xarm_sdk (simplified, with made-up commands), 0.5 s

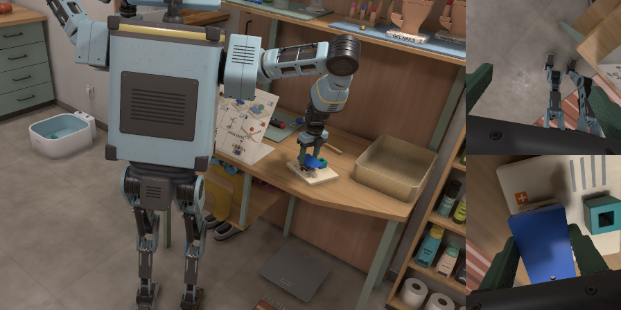R 89 -537 74, 0 -1 -100, 57 -82 1, 54. L 379 261 358, 0 0 -100, 0 -100 0, 110. Base. Camera -1281 -305 900, 85 4 -53, 10 -99 8
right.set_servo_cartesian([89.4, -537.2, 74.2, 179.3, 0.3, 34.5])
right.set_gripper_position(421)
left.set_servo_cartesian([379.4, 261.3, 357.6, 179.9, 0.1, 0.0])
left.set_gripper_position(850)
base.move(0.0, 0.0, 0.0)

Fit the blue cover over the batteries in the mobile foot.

right.set_servo_cartesian([88.8, -534.0, 61.6, 176.5, 3.4, 34.0])
right.set_gripper_position(375)
left.set_servo_cartesian([379.5, 261.3, 357.6, 179.9, 0.1, 0.0])
